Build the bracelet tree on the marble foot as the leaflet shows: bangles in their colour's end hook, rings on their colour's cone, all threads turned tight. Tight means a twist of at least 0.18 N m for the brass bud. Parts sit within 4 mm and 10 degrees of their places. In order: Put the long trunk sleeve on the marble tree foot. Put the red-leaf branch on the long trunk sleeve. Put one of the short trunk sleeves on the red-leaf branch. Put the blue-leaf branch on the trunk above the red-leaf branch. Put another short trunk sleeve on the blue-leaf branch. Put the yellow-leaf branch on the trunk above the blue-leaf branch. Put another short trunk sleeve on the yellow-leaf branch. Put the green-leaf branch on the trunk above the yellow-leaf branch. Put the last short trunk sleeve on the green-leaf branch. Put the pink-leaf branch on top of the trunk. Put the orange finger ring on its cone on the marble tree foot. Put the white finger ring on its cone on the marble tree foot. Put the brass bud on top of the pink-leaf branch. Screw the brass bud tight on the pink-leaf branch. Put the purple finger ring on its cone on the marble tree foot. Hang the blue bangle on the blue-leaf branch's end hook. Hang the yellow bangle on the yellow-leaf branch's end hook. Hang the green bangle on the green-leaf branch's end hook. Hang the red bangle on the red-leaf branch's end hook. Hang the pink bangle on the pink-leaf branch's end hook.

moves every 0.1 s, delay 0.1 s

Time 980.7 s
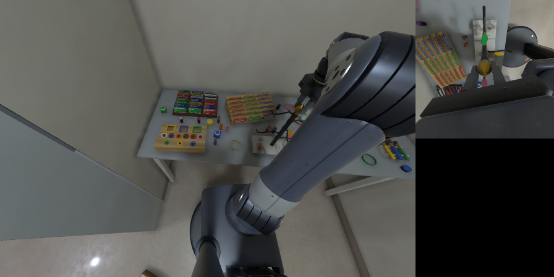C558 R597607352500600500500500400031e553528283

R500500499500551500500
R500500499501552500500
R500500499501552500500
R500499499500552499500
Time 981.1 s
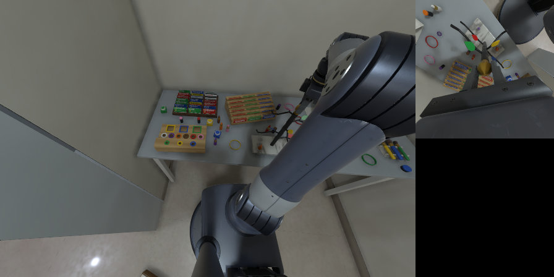C558 R597608352500600500437500422031e553528283

R500499499500552499500
R500499499501552500500
R500499499501539500500
R500499499500519499500
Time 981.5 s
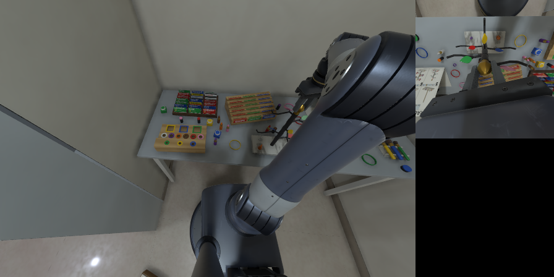C558 R597608352500600500400500498031e553527283

hold
hold
R500499499500500500510
hold
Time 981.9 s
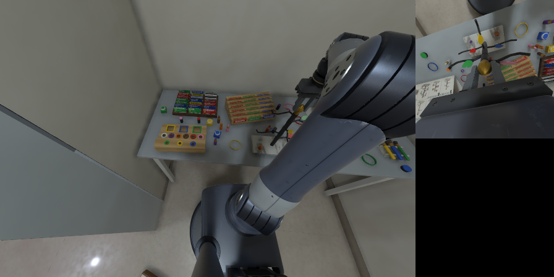C558 R597608352500600500400500507031e553527283

hold
R500500500
R500500500500496500500
R500500500500478500500
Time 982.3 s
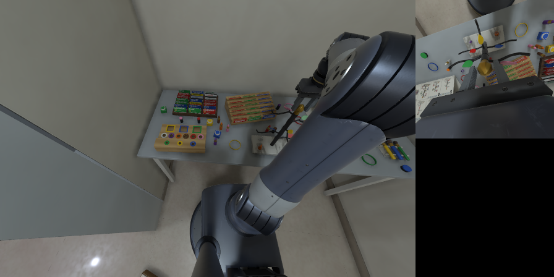C558 R597607352500600500400500507041e553527283

R500500499500459500500
R500500499500450500500
R500500500500449500500
R500499500500448500500
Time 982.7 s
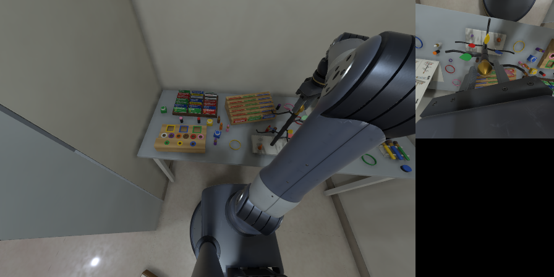C558 R597608352500600500410500457041e553527283

R501499500500449500500
R501500500500449500500
R500500500500449500500
R499500499500448500500
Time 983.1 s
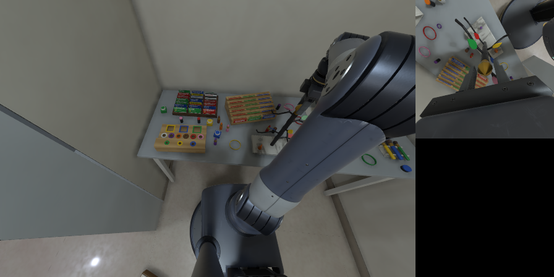C558 R597608352500600500466500406041e553528283

R499499499500448500500
R500499500500449500500
R500500500500448499500
R500500499500449499500
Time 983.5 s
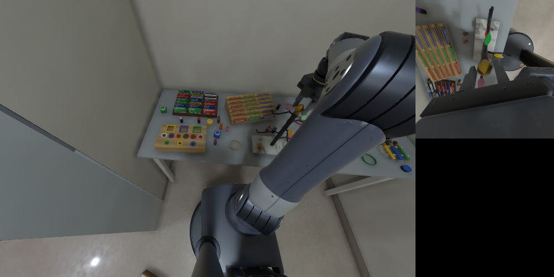C558 R597607352500600500544500410041e553528283

R500499499499448500500
R500500500499449500500
R500500500500449500500
R500500499500449500500
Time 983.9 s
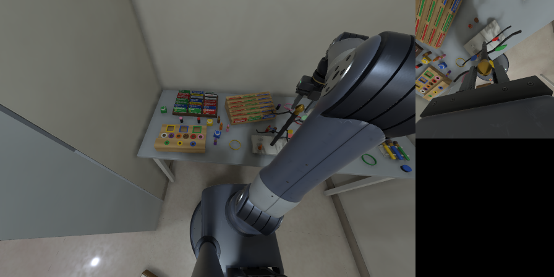C558 R597608352500600500594500467041e553528283

R500499499500448500500
R500500500499448500500
R500500500500449500500
R499500499500449500500
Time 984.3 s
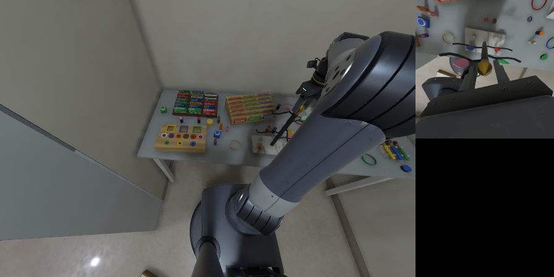C558 R597607352500600500590500544041e553528283

R499499499500448500500
R500499499500448500500
R500500499500453500500
R500500499500470500500
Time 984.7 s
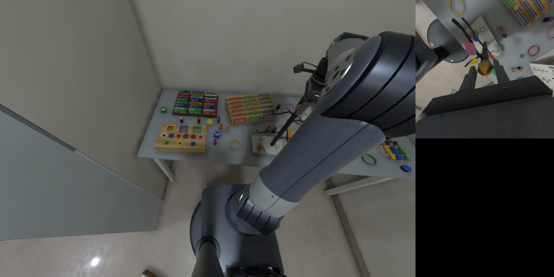C558 R597607352500600500533500594041e553527283

hold
hold
R500499500500500499494
hold
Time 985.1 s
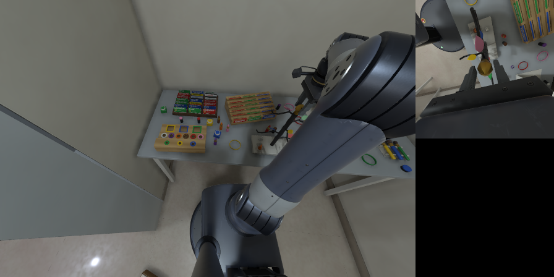C558 R597608352500600500507500600041e553527283

R500500500500500500494
hold
R500500499500500500494
hold
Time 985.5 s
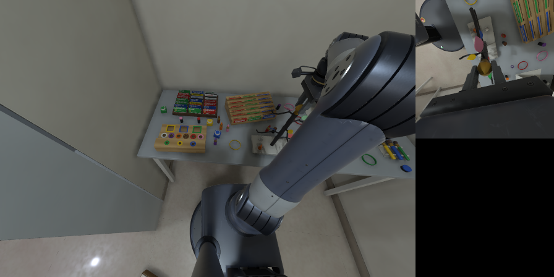C558 R597607352500600500507500600032e553527283

R500500499500504500500
R500500499500522500500
R500500499500541500500
R500500499500549500500
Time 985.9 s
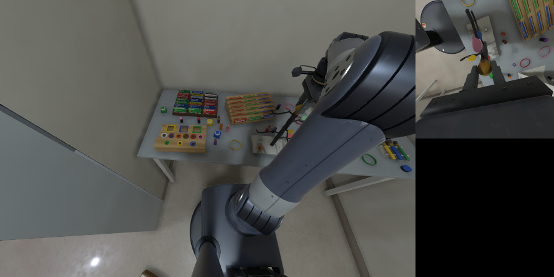C558 R597607352500600500522500598031e553527283

R500500499500552500500
R500500499501552500500
R500500499501552500500
R500500499501551500500
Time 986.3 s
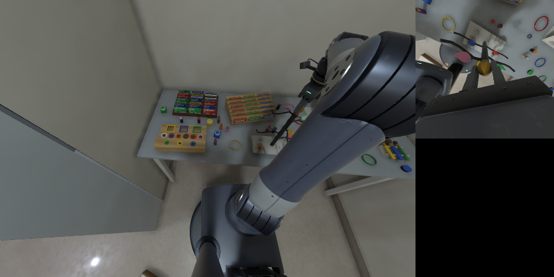C558 R597607352500600500584500555031e553528283

R500500499500552500500
R500500499500551500500
R500500499500551500500
R500500499500551500500
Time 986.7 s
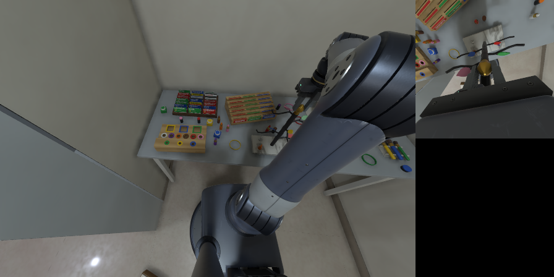C558 R597607352500600500596500470031e553528283

R500500499500548500500
R500500499500530500500
hold
hold
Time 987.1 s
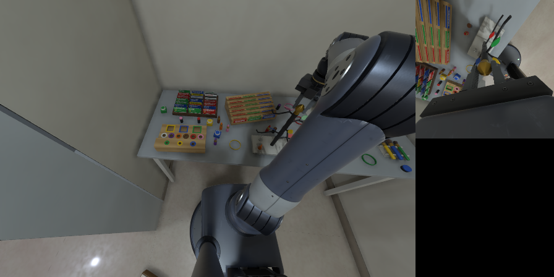C558 R597607352500600500566500425031e553528283

hold
R500500499500522500500
R500500499501544500500
R500500499501551500500
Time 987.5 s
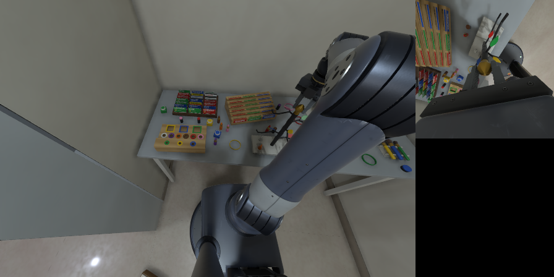C558 R597607352500600500555500417031e553528283

R500500499500550500500
R500500499500551500500
R500500499500552500500
R500500499500553500500
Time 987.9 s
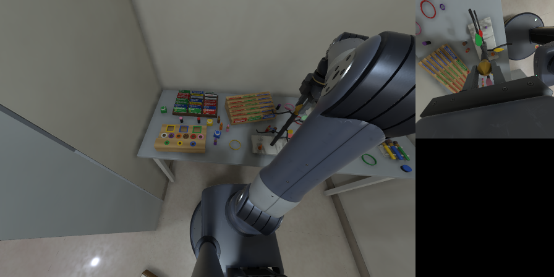C558 R597608352500600500471500404031e553528283

R500500499501552500500
R500500499501551500500
R500500499500552500500
R500500499500552500500
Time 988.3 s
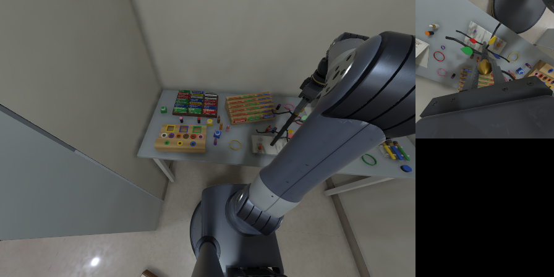C558 R597608352500600500412500452031e553528283

R500500499500548499500
R500500500500531499500
R500500500500513500500
hold
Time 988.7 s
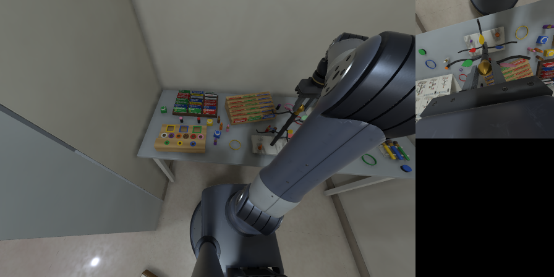C558 R597608352500600500400500506031e553528283

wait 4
R501501500
hold
hold
R501501500500501500512
hold
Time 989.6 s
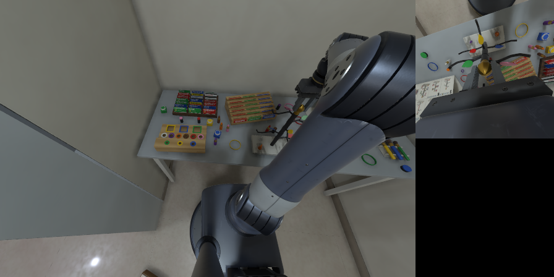C558 R597608352500600500400500507031e553528283

hold
hold
R499493500
R499483500
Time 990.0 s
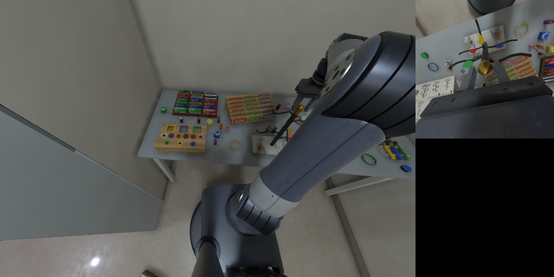C558 R597607352500600500400500508043e553528283

R498475500500496500500
R495472500500491500500
R491474500500487500497
R489480500500483500500
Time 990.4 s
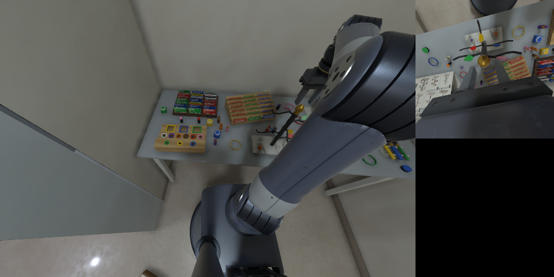C558 R595597352500600500400500499042e551527282

R488486500500482500500
R489488501500483500500
R488487501500482500500
R489488500500482500500
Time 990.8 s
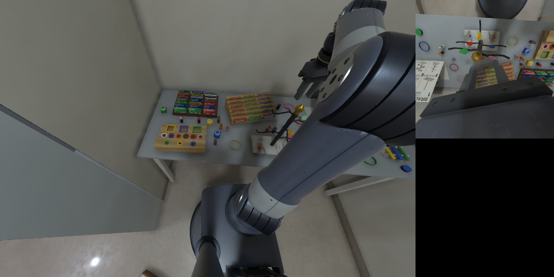C558 R590590353501600500405501468040e548526279

R489491500500482501500
R489495501500482501500
R490498501500482500497
R490501500500482500500
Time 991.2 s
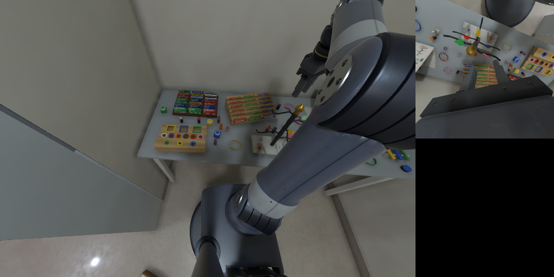C558 R585587353500600500416500446040e547526278

R490504500500482500500
R491508500500483500500
R491511501500482500500
R491513501500482500500
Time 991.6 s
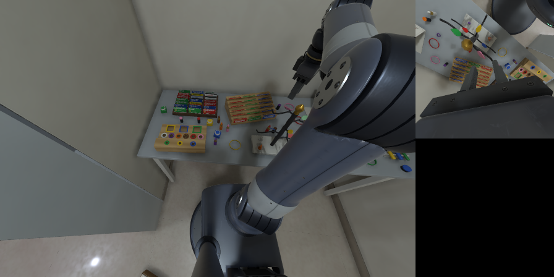C558 R581591354500600500436500423037e546525277

R491514500500483500500
R491515500500482500500
R492515500500482500500
R492515500500482500500
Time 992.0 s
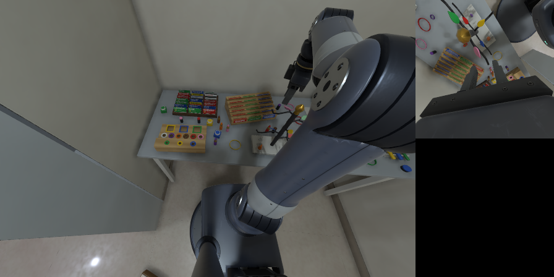C558 R577596354500600500456500410037e545525276

R491514500500483500497
R491513501500483500500
R493512501500485501500
R495509500500489501500
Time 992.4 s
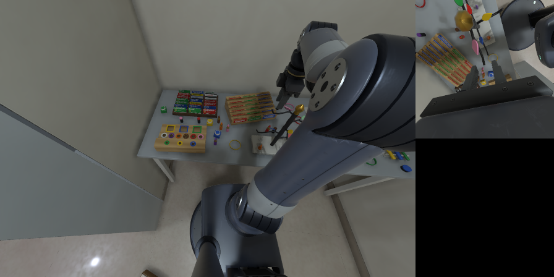C558 R573603354500600500484500401034e545525277

R497505500500493500500
hold
R500501499500499500500
hold
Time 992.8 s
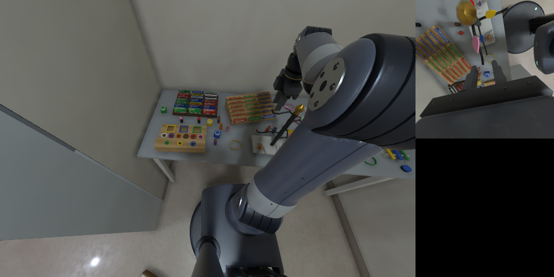C558 R572605354500600500490500400034e544525277

hold
hold
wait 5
R500500511500504502500
R501501523500508504500
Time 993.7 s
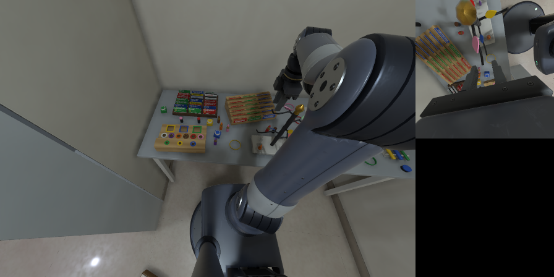C558 R572605355500600500490500401034e544525277

R505503532501512505500
R509505536502514506500
R514510536502516507500
R518514533503517507500
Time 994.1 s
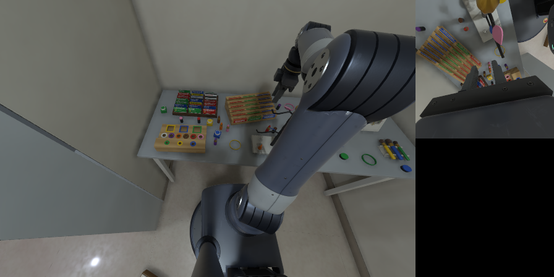C558 R575607369491600502471500404034e549529289

R523518529504517507500
R527521523504516507503
R532526519504517506500
R535529516505517506500
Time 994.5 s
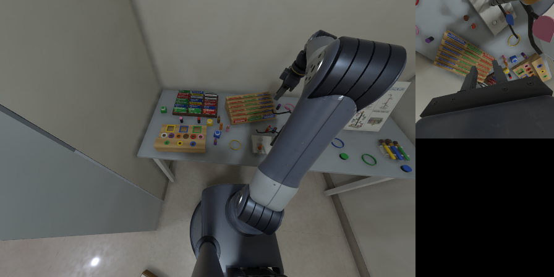C558 R588617382482598512444499417037e561537303

R536529514506517506500
R537530514506517505500
R538530514506517505500
R537529514506517505503
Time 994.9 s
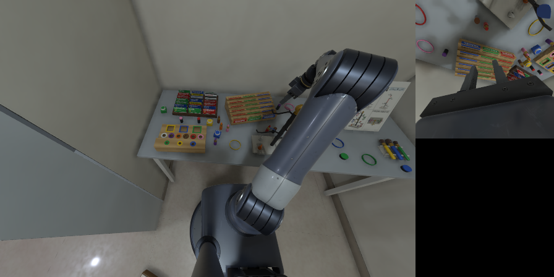C558 R602629388478595523427500432037e569543308

R538530514506517504500
R538530513507517504500
R538529511507517503500
R537528507507516502500
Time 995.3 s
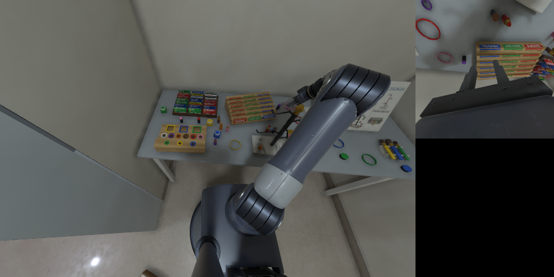C558 R619643394479590537412499453040e581553313

R537529503508517502500
R537529498508517502500
R537529492508517502500
R537529488508517501500
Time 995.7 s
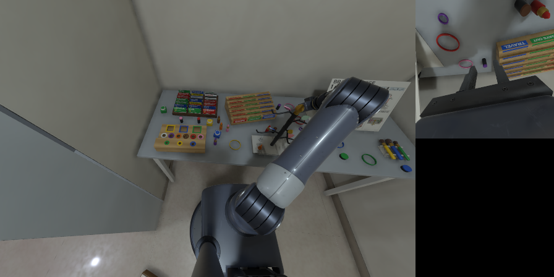C558 R638657395489584553402500480040e593563313

R536527484508517500500
R533525482507515500500
R526520484505512500500
R519514489504509500500
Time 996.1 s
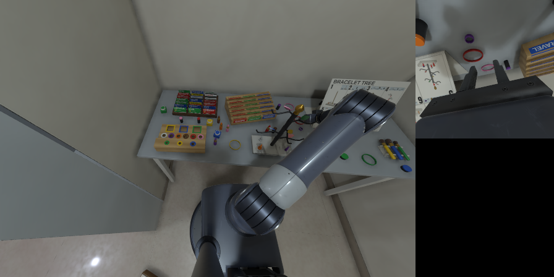C558 R652669388502578562400500503040e600569310

R510507494502505499500
R503503498501502499500
hold
hold
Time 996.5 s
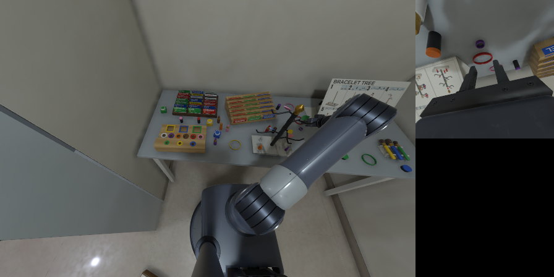C558 R655671386505577564400500507040e602570309

hold
hold
hold
R499498499
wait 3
R499506500
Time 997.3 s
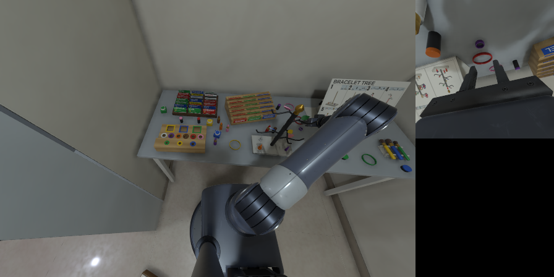C558 R655671386505577564400500507040e601570309

R499514500
R499521500
R499523500
R499522500
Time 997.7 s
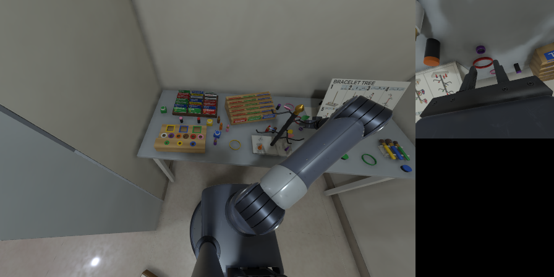C558 R655678386505577564400500507040e604576311

R499517499
R499508499
R500502499
hold
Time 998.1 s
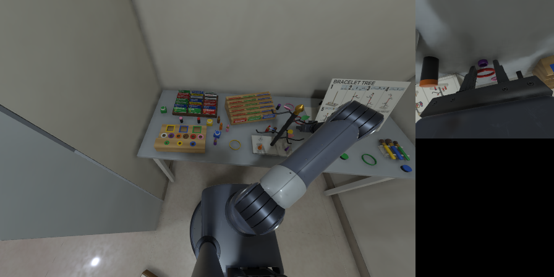C558 R655684386505577564400500507040e605579312

R499499499500500500478
hold
hold
R500499500
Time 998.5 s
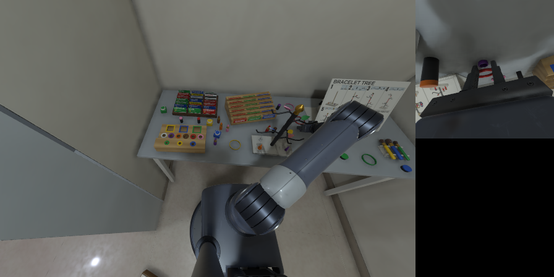C558 R655684386505577564400500507022e605579312

hold
hold
R499499499500500500495
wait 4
R499489500500500500504
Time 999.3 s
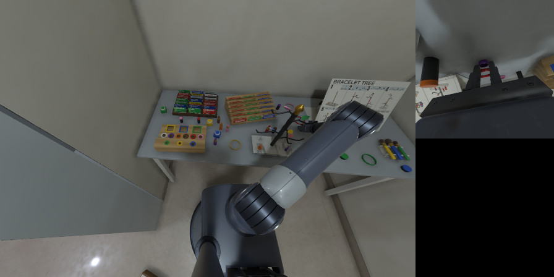C558 R655684386505577564400500507022e605579312

R499477498
R497466491
R495462482
R491469469500499500500
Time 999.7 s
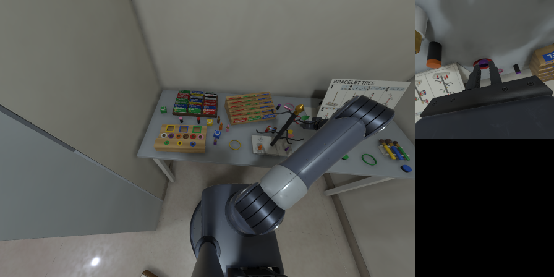C558 R654671383505577564400500508022e601568308

R488479458500498500500
R487484454
R486485453500498501500
R486486453500498501500
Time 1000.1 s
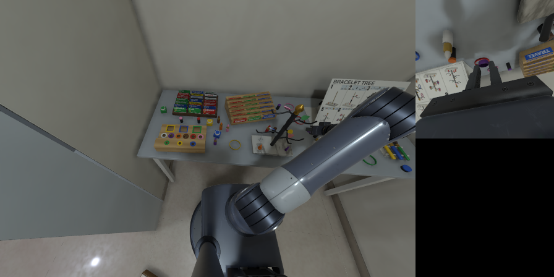C558 R648663364503576564400500505022e598555296

R486486452500498500500
R482488453500498500500
R478491456500498500500
R470497464499498500500
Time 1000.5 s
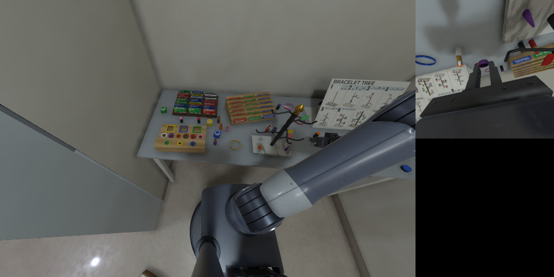C558 R642658345502576565400500503022e594548287

R461504473499498501500
R458511487500498501500
R459515498500498500500
R465515503
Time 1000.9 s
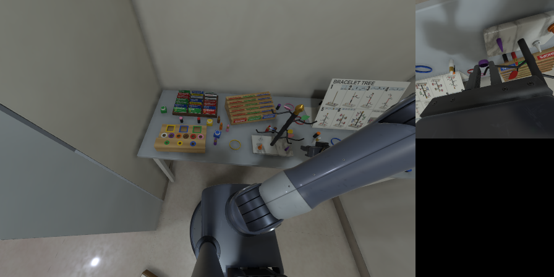C558 R623662336500576564400500500022e588542283

R475511503500499500500
R487506501
R496501500
R499500500
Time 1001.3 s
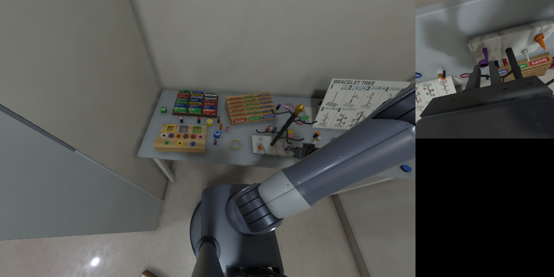C558 R616665337499577564400500499022e588542285

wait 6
R500500500
hold
hold
hold
hold
hold
R498501510
R496502519
